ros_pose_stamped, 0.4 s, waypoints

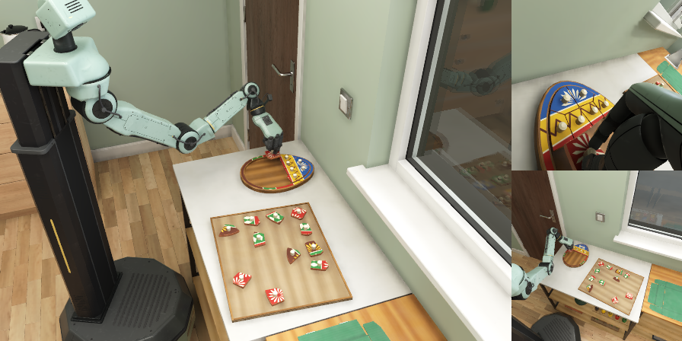R 625 384 828, 1 0 -100, 70 -71 1, 2, tips 20 41 149, 21 70 150, 8 54 76, -13 51 67. Base. Camera 762 -1345 2025, -10 79 -60, 99 11 -2
pose: {position: {x: 0.6255, y: 0.3839, z: 0.8283}, orientation: {x: 0.925, y: 0.381, z: 0.001, w: 0.003}}
gripper: {position: 0.0016}
thumb: {thumb_x: 0.0198, thumb_y: 0.0410, thumb_z: 0.1487}
index: {index_x: 0.0214, index_y: 0.0698, index_z: 0.1502}
middle: {middle_x: 0.0083, middle_y: 0.0535, middle_z: 0.0762}
ring: {ring_x: -0.0133, ring_y: 0.0514, ring_z: 0.0675}
base: {forward: 0.0000, left: 0.0000, turn_left: 0.000}

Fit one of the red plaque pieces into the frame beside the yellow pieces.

pose: {position: {x: 0.6244, y: 0.3872, z: 0.8065}, orientation: {x: 0.925, y: 0.381, z: -0.002, w: 0.000}}
gripper: {position: 0.0000}
thumb: {thumb_x: 0.0206, thumb_y: 0.0506, thumb_z: 0.1454}
index: {index_x: 0.0232, index_y: 0.0610, index_z: 0.1476}
middle: {middle_x: 0.0083, middle_y: 0.0535, middle_z: 0.0760}
ring: {ring_x: -0.0133, ring_y: 0.0507, ring_z: 0.0675}
